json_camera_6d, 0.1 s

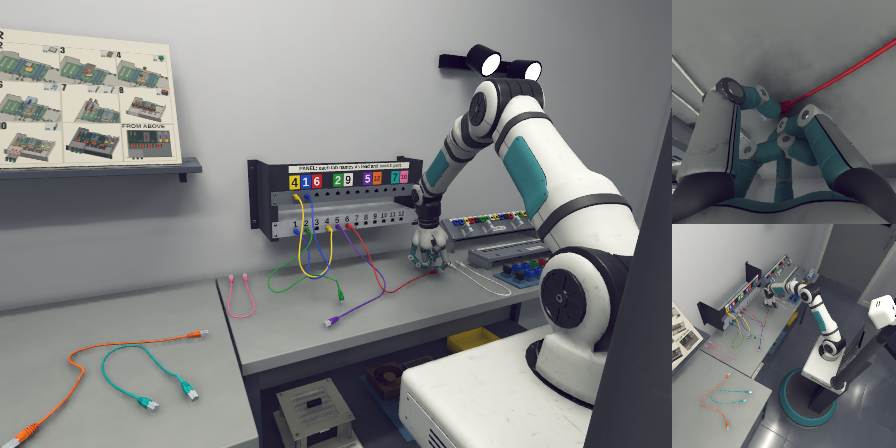R 301 139 1103, 16 91 38, -54 -24 81, 22, tips 0 -19 132, -14 5 115, 11 15 132, -11 16 133, 20 7 90. Base. Camera 1308, 2 -96 -27
{"arm": {"position": [0.301, 0.139, 1.103], "rotation": [-0.828, 0.332, -0.453, -0.538, -0.241, 0.807], "gripper": 0.022, "thumb": [0.000, -0.019, 0.132], "index": [-0.014, 0.005, 0.115], "middle": [0.011, 0.015, 0.132], "ring": [-0.011, 0.016, 0.133], "little": [0.020, 0.007, 0.090]}, "base": [0.000, 0.000, 0.000]}

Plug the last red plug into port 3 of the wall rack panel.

{"arm": {"position": [0.303, 0.147, 1.106], "rotation": [-0.828, 0.332, -0.452, -0.538, -0.242, 0.807], "gripper": 0.022, "thumb": [0.000, -0.019, 0.132], "index": [-0.019, 0.006, 0.107], "middle": [0.011, 0.015, 0.132], "ring": [-0.011, 0.016, 0.133], "little": [0.019, 0.007, 0.093]}, "base": [0.000, 0.000, 0.000]}
